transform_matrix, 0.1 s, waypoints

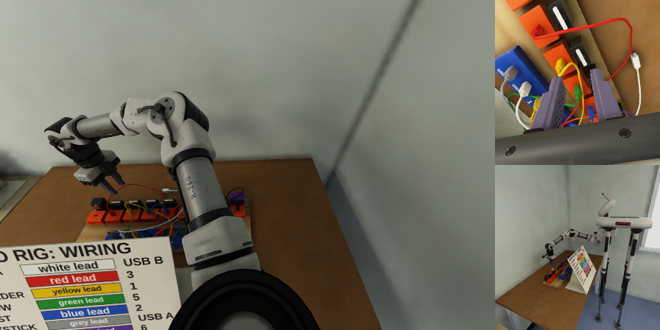R 664 430 960, -3 -9 -100, 97 -24 0, 30. Base. Camera 250 -3 1481, 69 -3 -72, -4 -100 0
matrix: 0.236 0.971 -0.026 0.664 0.967 -0.237 -0.088 0.430 -0.092 -0.004 -0.996 0.960; gripper: 0.030
base: 0.000 0.000 0.000

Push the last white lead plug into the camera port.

matrix: 0.391 0.919 -0.052 0.674 0.913 -0.394 -0.108 0.430 -0.119 -0.005 -0.993 0.960
